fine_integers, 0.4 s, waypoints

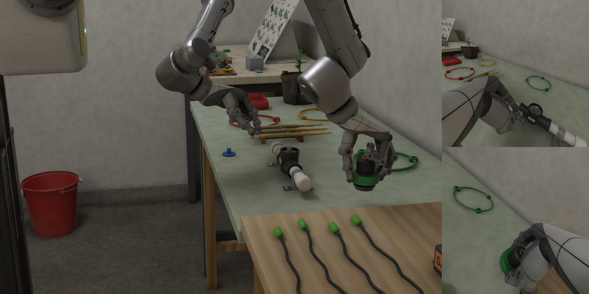R 681 -274 72, 0 -1 -100, 100 3 0, 47, tips 13 19 134, 27 82 135, 7 82 135, -11 47 60. L 510 -25 116, 45 -46 -76, -71 -70 0, 2, tips 16 -37 134, 17 -64 135, 7 -48 71, -11 -45 62. Camera 150 -1342 500, 20 93 -30, 98 -21 -2
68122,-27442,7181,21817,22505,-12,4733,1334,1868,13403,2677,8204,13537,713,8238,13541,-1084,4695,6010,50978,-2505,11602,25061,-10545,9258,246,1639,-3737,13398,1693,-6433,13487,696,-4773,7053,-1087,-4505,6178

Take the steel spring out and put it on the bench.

68116,-27527,7151,21818,22503,-11,3268,2034,7167,11203,2258,5329,12719,615,5450,12499,-1082,4634,6021,48582,-1564,5389,25047,-10614,9214,0,1636,-4508,13181,1817,-5713,13274,696,-4825,6797,-1088,-4625,6067
